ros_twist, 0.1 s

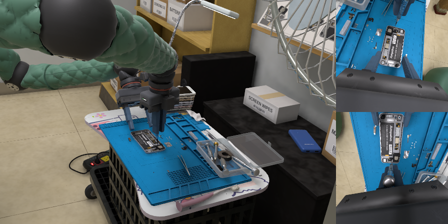R 772 2 80, 0 0 -100, 82 57 0, 10. L 729 105 38, 22 -63 -74, -94 -34 0, 57. Base. Camera 645 -1005 618, 14 89 -43, 99 -12 6

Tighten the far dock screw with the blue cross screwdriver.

right_twist: {linear: {x: 0.000, y: 0.000, z: 0.000}, angular: {x: 0.00, y: 0.00, z: 0.00}}
right_gripper: {position: 0.000}
left_twist: {linear: {x: 0.000, y: 0.000, z: 0.000}, angular: {x: 0.00, y: 0.00, z: 0.00}}
left_gripper: {position: 0.057}
cmd_vel: {linear: {x: 0.000, y: 0.000}, angular: {z: 0.00}}
